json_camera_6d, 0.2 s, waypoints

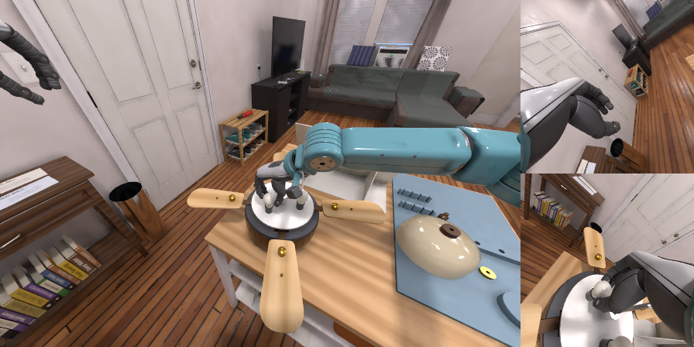R 25 67 482, 0 77 63, -74 -43 52, 31, tips 15 21 125, 21 69 126, 4 66 126. L -388 -150 307, -1 51 86, 5 86 -51, 26, tips 15 -26 124, 21 -68 125, 5 -68 125. Base. Head 0 39. Camera 543, 0 -78 -63
{"right": {"position": [0.025, 0.067, 0.482], "rotation": [-0.672, 0.467, -0.575, -0.741, -0.427, 0.518], "gripper": 0.031, "thumb": [0.015, 0.021, 0.125], "index": [0.021, 0.069, 0.126], "middle": [0.004, 0.066, 0.126]}, "left": {"position": [-0.388, -0.150, 0.307], "rotation": [0.999, -0.036, 0.035, 0.049, 0.857, -0.513], "gripper": 0.026, "thumb": [0.015, -0.026, 0.124], "index": [0.021, -0.068, 0.125], "middle": [0.005, -0.068, 0.125]}, "base": [0.000, 0.000, 0.000], "head": [0.000, 0.681]}

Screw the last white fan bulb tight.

{"right": {"position": [0.025, 0.067, 0.482], "rotation": [-0.677, 0.464, -0.571, -0.736, -0.431, 0.522], "gripper": 0.013, "thumb": [0.016, 0.040, 0.120], "index": [0.021, 0.056, 0.122], "middle": [0.004, 0.060, 0.123]}, "left": {"position": [-0.388, -0.150, 0.307], "rotation": [0.999, -0.036, 0.035, 0.049, 0.857, -0.513], "gripper": 0.026, "thumb": [0.015, -0.026, 0.124], "index": [0.021, -0.068, 0.125], "middle": [0.005, -0.067, 0.125]}, "base": [0.000, 0.000, 0.000], "head": [-0.001, 0.682]}
